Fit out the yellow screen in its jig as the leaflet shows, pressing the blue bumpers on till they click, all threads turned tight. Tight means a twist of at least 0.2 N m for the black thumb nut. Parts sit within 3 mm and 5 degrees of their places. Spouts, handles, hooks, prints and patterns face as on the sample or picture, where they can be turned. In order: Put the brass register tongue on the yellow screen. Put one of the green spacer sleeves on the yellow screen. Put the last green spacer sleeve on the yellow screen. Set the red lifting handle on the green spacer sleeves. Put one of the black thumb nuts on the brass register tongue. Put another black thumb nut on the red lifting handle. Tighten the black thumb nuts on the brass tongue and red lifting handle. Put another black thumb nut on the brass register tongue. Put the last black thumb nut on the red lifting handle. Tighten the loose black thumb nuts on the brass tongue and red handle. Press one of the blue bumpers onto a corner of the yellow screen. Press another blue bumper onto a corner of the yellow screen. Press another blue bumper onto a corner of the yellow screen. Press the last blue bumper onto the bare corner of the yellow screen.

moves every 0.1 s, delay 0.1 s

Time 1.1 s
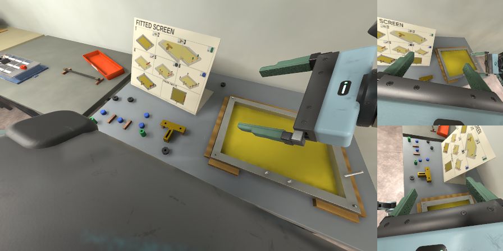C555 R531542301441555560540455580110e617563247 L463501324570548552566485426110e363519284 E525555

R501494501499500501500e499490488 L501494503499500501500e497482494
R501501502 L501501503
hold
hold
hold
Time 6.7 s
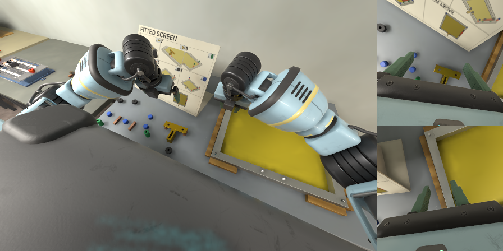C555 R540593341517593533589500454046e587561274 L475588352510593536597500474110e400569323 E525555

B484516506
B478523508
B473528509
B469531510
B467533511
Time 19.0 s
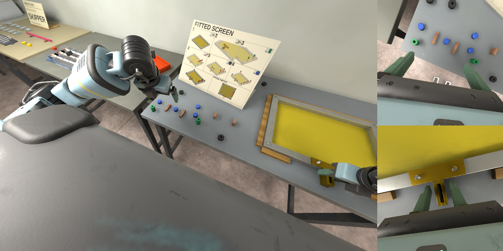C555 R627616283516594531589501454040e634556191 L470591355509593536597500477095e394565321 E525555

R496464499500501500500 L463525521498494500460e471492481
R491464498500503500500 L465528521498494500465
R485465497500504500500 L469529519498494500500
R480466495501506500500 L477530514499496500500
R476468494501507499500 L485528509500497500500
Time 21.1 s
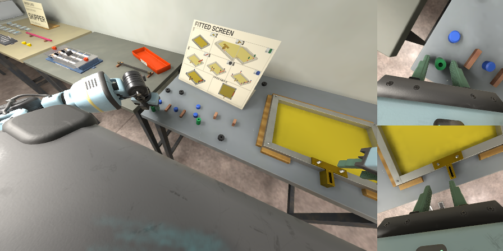C555 R613588279521593530582500442040e635551195 L454622369504594533599500488045e385569312 E525555

L500500500500500500460
L500500500500500500463
hold
hold
hold
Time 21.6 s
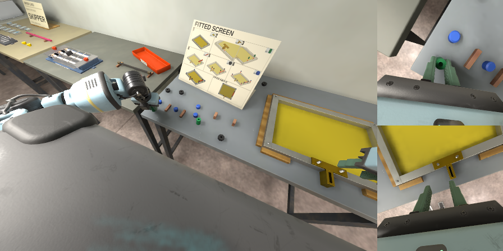C555 R613588279521593530582500442040e635551195 L454622369504594533599500488019e385569312 E525555

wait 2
R486502509500497500506 L500485500
R471504518499493500500 L500469500
R460505526498490500500e497513544 L502460500
R456506529499489501500e492513550 L506459499501501500500
R453506530499488501500e489514551 L511457499502502499500
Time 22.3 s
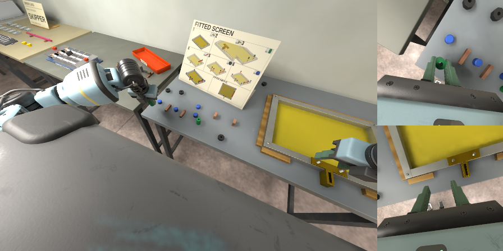C555 R598590289517593531588500453046e634557212 L455607369504594534599500488019e385565314 E525555

R452507530499488501500e485514552 L516457497503502499500
R452506531499488500500e482511551 L521454496505503499500
R452507531499488500500 L525454495506503499500
R453506530500488500500 L528454495507504498500
R453507529500488501500 L529455495507504498500
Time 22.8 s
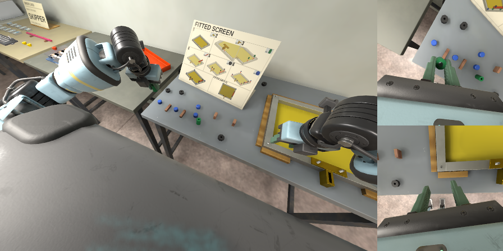C555 R572594306509594532597499474046e623563239 L467582366509590542598499482019e394562322 E525555

R453506530501488501500 L529455495507504499500e523479520
R453506530501488501500 L529455495507504499500e519465519
R453506530501488500500 L529456495507503498500e518461516
R453506530501488500500 L528459495506503498500e518462513
R453506530501488500500 L524463496506503499500e514463509
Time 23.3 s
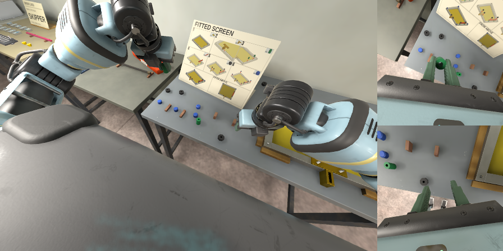C555 R546597322501594534600500497046e606565260 L482559364514584553597499476019e405546331 E525555

R453507530501488501500 L519471496505503499500e511468505
R453507530502488501500 L511483497
R454509530502488500500
R455512529502488500500 L500500501500500500500
R460515526502489500500
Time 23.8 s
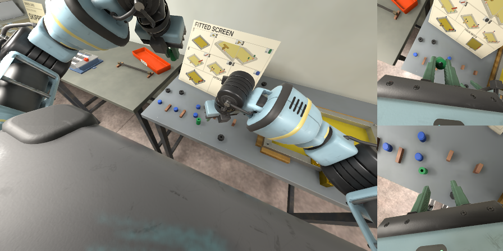C555 R521602338493593535598500519046e586565273 L488551362516581556596500473019e409538333 E525555

R470520520502492501500
R479522514501495501500
R490516507501497500500
R497506502501499500500
R501501500
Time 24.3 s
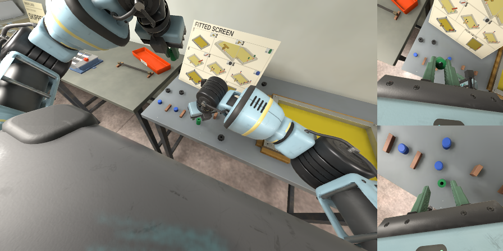C555 R511610345490593536596500528046e576568276 L488550363516581556596500473019e409538333 E525555

hold
hold
hold
R500509503
R500518506
R500520505
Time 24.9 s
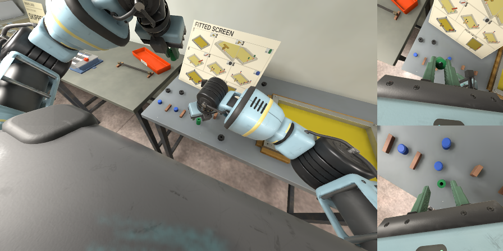C555 R511612346489593536596500528046e575569276 L488551363516581556596500473019e409538333 E525555

R500517504500500501500
R500516502
R500515500
R500509499
hold
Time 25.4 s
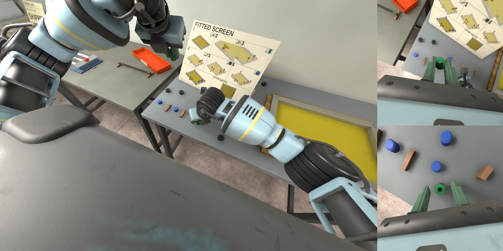C555 R511621347488593536596501528046e574573275 L488551363516581556596500473019e409538333 E525555

hold
R500500500500500500460
R500500500500500500460
R500500500500500500462
hold
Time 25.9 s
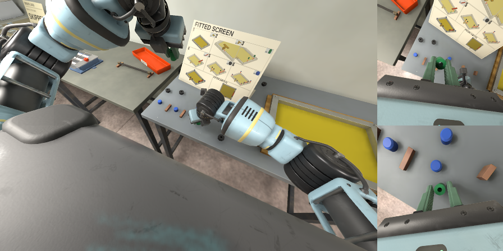C555 R511622347488593536596501528020e574573275 L488551363516581556596500473019e409538333 E525555

hold
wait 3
R500484501
R501469500
R506461497499501500500
R513463493499502500500
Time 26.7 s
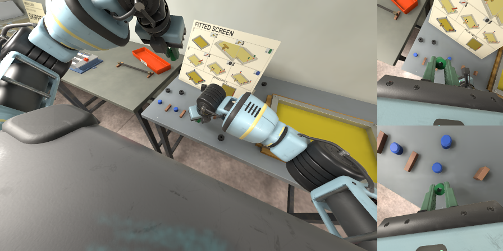C555 R511613347488593536596501528019e576568276 L488550363516581556596500473019e409538333 E525555

R525467487500504500500
R534474481500507500500
R542480477499508500500
R545483475499509499500
R546486474499509499500
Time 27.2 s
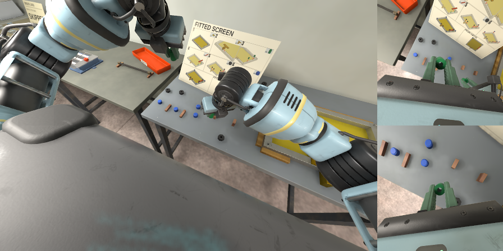C555 R528598337493593537599501517019e594564270 L488551363516581556596500473019e408538333 E525555

R543489475499509500500
R538491479500508500500
R531493483500506499500
R517497490
R506499497
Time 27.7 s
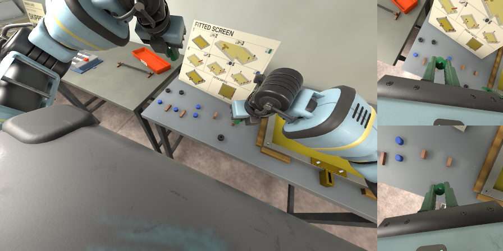C555 R548593326499593537600500504019e607563260 L488551363516581556596500473019e408538333 E525555

hold
hold
hold
B504497495
B510492487
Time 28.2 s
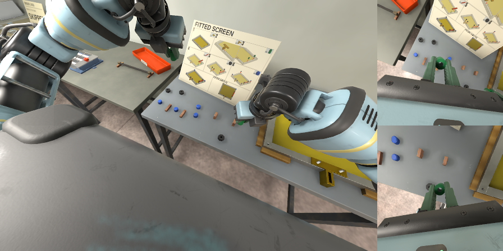C555 R549593326499593537600500504019e608563259 L488550363516581556596500473019e410538333 E525555

L502501501 B517487478
B523481469
B529476461
B534472454
B538468448
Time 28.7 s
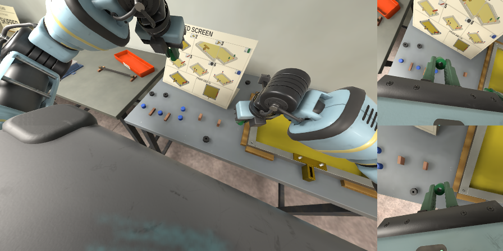C555 R549592326499593537600499504019e611563259 L488551363516581556596500473019e413538335 E525555

B542465442
B544463439
B545461437
B546461437
B546461437
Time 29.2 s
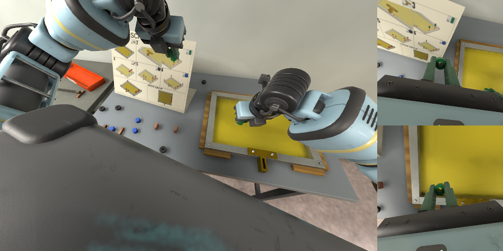C555 R549593326499593537600500504019e612563258 L488551362516581556596500473019e415538336 E525555

B544462439
B542464443
B538468448
B534472453
B529477460
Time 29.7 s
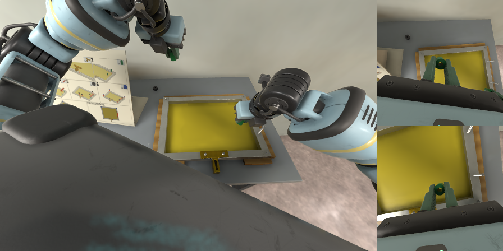C555 R548593326499593537600500504019e610563258 L487551362515581556596500473019e412538335 E525555

B523481468
B517486477
B510492486
hold
hold
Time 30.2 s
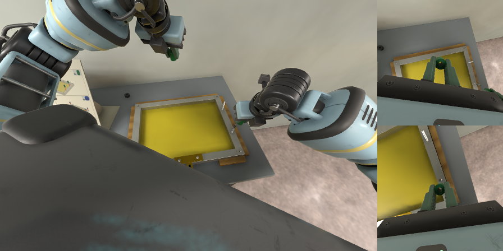C555 R548593326499593537600500504019e607563259 L487551362515581556596500473019e408538332 E525555

hold
hold
hold
hold
hold
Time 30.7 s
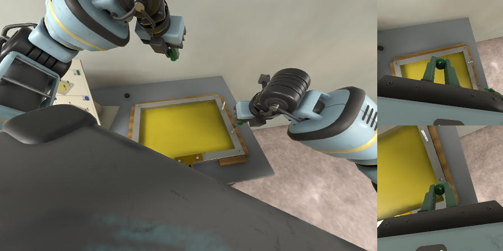C555 R548593326499593537600500504019e607563260 L488551362516581556596500473019e408538333 E525555

R499501500
R499506499
R498511498500500501500
R499508498
hold
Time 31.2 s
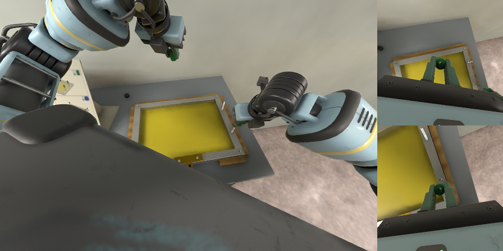C555 R548596325498593537600501504019e608564259 L488551362516581556596500473019e408538333 E525555

hold
hold
R500504506
R500508512
R499510512
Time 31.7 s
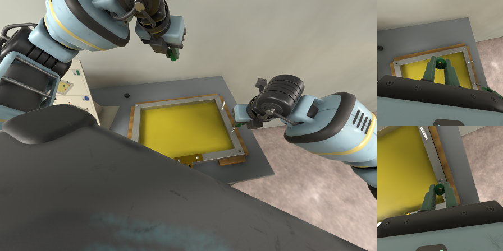C555 R548597328498593537600501504019e607565260 L488551363516581556596500473019e408538333 E525555

R499508509
R500505504
hold
hold
hold
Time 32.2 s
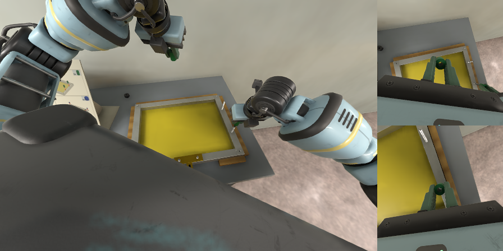C555 R548600330498593537600501504019e606566260 L488551363516581556596500473019e409538333 E525555

hold
R500501501
R500502501500499500500
R500504500
R500505500
R500506500
R500506500
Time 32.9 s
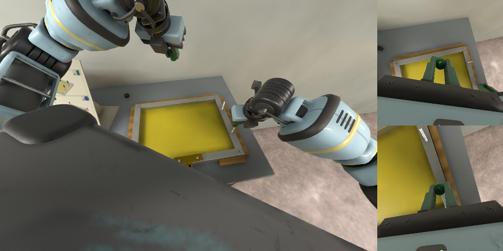C555 R548601330498593537600501505019e605567260 L488551363516581556596500473019e408538333 E525555

R500505500
R500503500
hold
hold
hold
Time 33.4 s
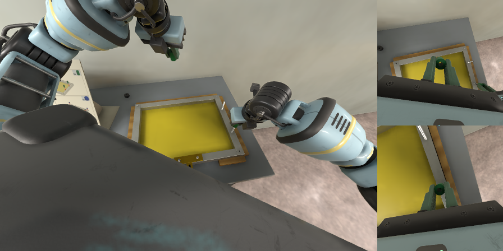C555 R548603330498593537600501505019e605568259 L488551363516581556596500473019e408538333 E525555

R500509500
R500518500
R501522500
R501522499
R500518499
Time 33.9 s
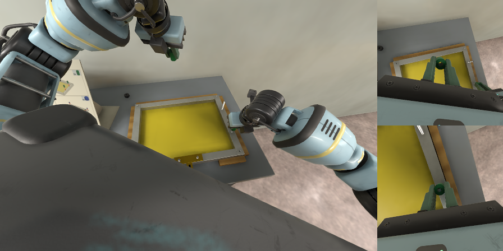C555 R548612330498593537600501504019e605572258 L488551363516581556596500473019e408538333 E525555

R499513500
R500506500
R500502500
hold
hold
R500500500500500500521
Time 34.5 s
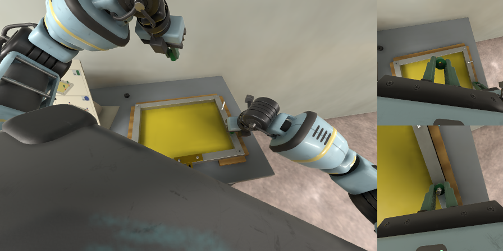C555 R548615330498593537600501504019e605573257 L488551363516581556596500473019e408538333 E525555

hold
hold
hold
hold
hold
R500486500 L511509500498503501500
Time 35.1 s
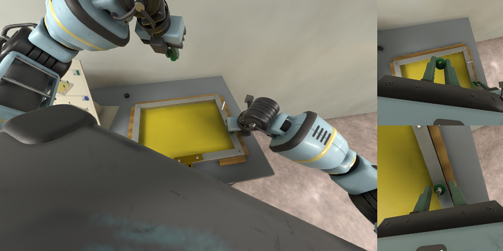C555 R548615330498593537600501504040e605573257 L488551363516581556596500473019e408538333 E525555

R501471500 L524519499496506503500
R503463499500501500500 L534527499495508504500
R507463495500502500500 L538530500495509504500
R516467487500505500500 L540532500495510503500
R524473480499508501500 L540531499495511503500
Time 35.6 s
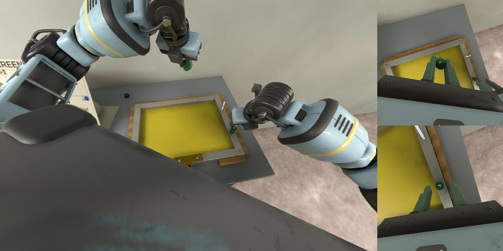C555 R550599328499593537600501502040e608566257 L503563362517586547592503461019e423543337 E525555

R533482474498510501500 L541532498494511503500
R538487471499511500500 L542532499494511503500
R540492469499511500500 L540533499495511502500
R541495468499512500500 L539533499495511502500
R541497467499512499500 L537532499495511501500
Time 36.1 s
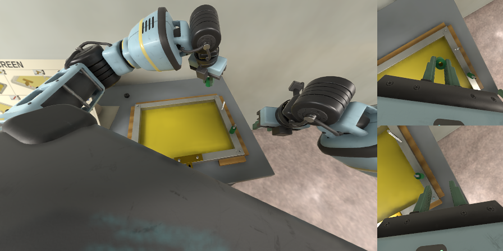C555 R569591314505593536599501483040e622563242 L525581362521592534582503443019e440550338 E525555

R540497468499512499500e523492460 L535531500496510501500
R540497468500512500500 L528530500497508501500
R541497468500512500500 L520526500498505500500
R541498468500512500500 L510516499499503500500
R540497468500512499500
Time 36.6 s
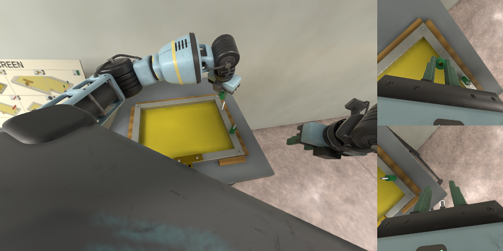C555 R591590296513593533592501461040e632559218 L540597361523594525573500431019e452556336 E525555

R539497469500512499500
R537498471501511499500
R532498475501509500500
R525498480500507500500
R514499489500505499500
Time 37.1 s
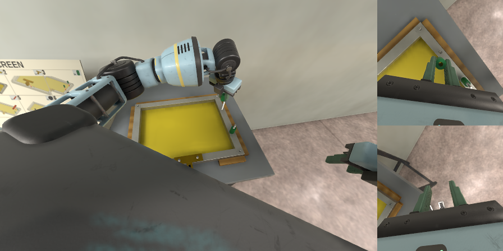C555 R610588281520593531583501444040e635552196 L540597361523594525572500431019e452556336 E525555

R505500496
R500500500500500500500
hold
L501500501
L505503505
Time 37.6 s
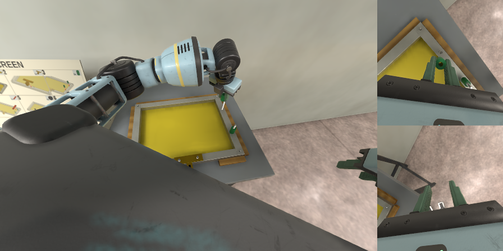C555 R613588279522593531581500442040e635552194 L540597361523594524572500431019e452556336 E525555

L509507509
L509510508
L507509506
L503505503
hold
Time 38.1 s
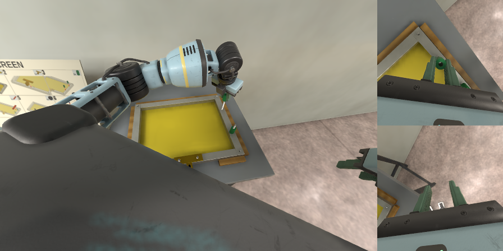C555 R613588279522593531581500442040e635552194 L544600365523594524572500431019e456557335 E525555

hold
L500501500499499500500
hold
hold
hold
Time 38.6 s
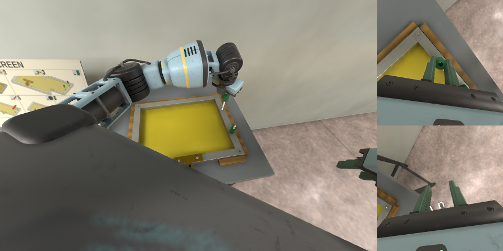C555 R613588279522593531581500442040e635552194 L544601365523594524573500432019e456557335 E525555

L500501500
L500502499
L500504499
L500505500
L500506501
L500506500
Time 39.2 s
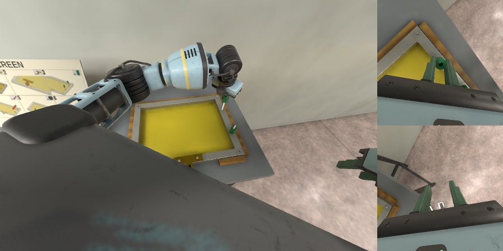C555 R613588279522593531581500442040e635552194 L544603365523594524573500432019e456558334 E525555

L500505500
L500503500
hold
hold
hold
L500509500
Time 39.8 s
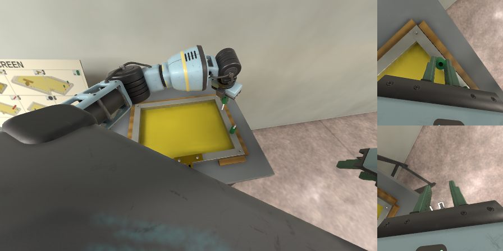C555 R613588279522593531581500442040e635552194 L544604365523594524573500432019e456559334 E525555

L500517500
L500522500
L500521500500500499500
L500518500
L500513500
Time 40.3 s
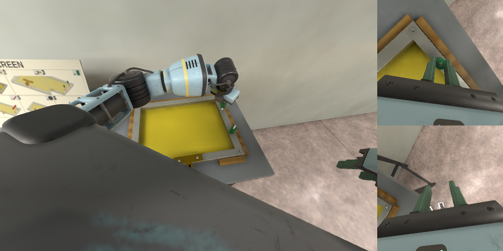C555 R613588279522593531581500442040e635552194 L544614365523594524573499431019e456564333 E525555

L500507500
L500503500
hold
hold
L500500500500500500521
hold
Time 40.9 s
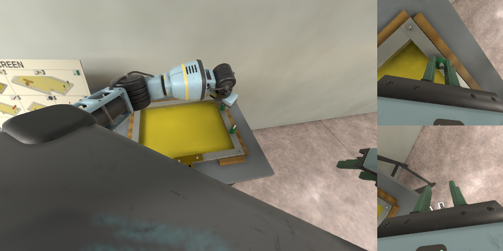C555 R613588279522593531581500442040e635552194 L544616365524594524573499431025e456565333 E525555

hold
hold
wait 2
R512492500498499497526 L500485500
R524482500496498494500 L499469500
R532475501495497492500 L497459500
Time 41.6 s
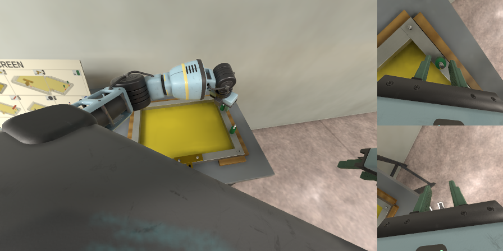C555 R616586279524593529582497442050e635551195 L544612365524594524573499431040e455562334 E525555

R537472501494496491500 L492458499501499500500
R539470500493495490500 L483459497502497500500
R540468500492495490500e501489509 L474462496502495500500
R541468501492496490500e501489511 L464465494503493499500
R541469501493496490500e501490510 L458468494504492499500
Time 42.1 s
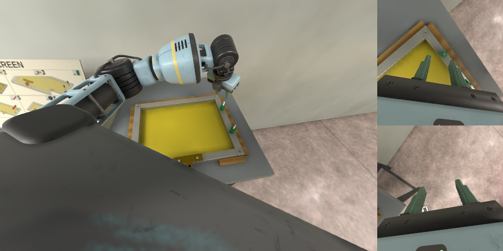C555 R636570279538590520584476451066e636546199 L535591364523593528576501436040e445553337 E525555

R539471500493496490500 L454473493504491499500e458487503
R537471500493497490500 L452474492504491499500
R532475500494497492500 L451475492504491498500
R525480501495498494500 L451476493504491498500
R514489500497499496500 L450476493504491498500
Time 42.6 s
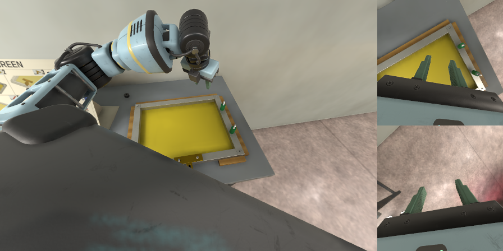C555 R656555279551585512581457461066e636541204 L509575359521590540586503449040e422547336 E525555

R505497500 L450476493504491498500
L451476492505492498500
L451476492505492497500
R499500500 L452477493504492497500
L454477494504492497500
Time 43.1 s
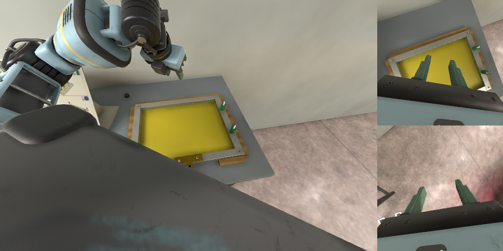C555 R658553279553584511580455462066e636541204 L483562355518584551593502464040e398542328 E525555

L461481494504493498500
L469485495503494498500
L482491498
hold
hold
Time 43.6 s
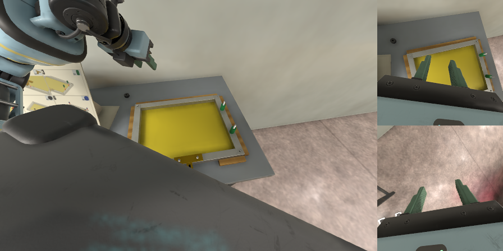C555 R658553279553584511580455462066e636541204 L467554353516581557596500473040e387540320 E525555

hold
L500500500
B500501504
B501503510
B503505518
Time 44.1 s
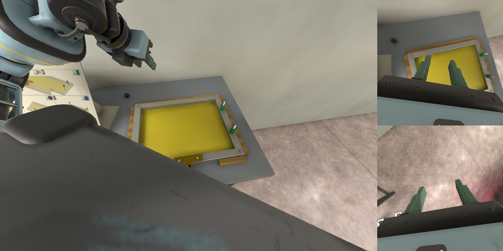C555 R658553279553584511580455462066e636541206 L467554353516581556596500473040e386540320 E525555

B504507525
B504508532
B505510539
B506512545
B507514552
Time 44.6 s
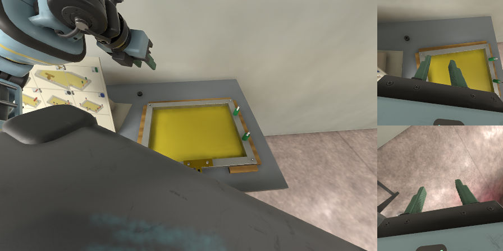C555 R658553279553584511581455462066e635541208 L467554353516581556596500473040e384540319 E525555

B508515557
B508517562
B509519568
B509519571
B510520575
